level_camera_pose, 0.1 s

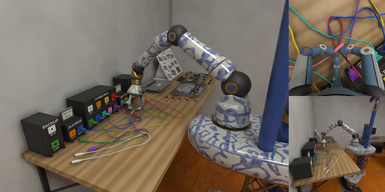R -87 458 1033, -17 93 -33, -98 -18 -2, 17, tips 0 -17 132, 15 8 133, -14 8 133. Base. Camera 494, -1 34 94, 100 4 0
R478615508483593467402482498017t500500500i500500500m500500500 B500500500

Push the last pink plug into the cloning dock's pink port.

R478617508484594470401483498017
